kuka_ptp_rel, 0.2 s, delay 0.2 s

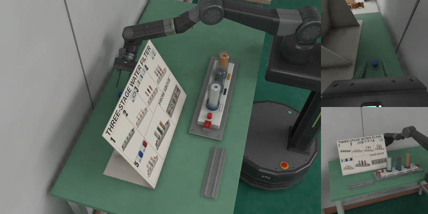R joints -19 84 18 56 67 91, 788 389 49, 1 81 -59, 100 -1 0, 43. Torso joints 509. Base. Camera 303 1333 1248, 19 -58 -79, -96 -29 -1

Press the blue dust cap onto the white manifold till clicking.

PTP_REL {A1 -0.49, A2 1.07, A3 -1.34, A4 -0.11, A5 -0.25, A6 0.54}
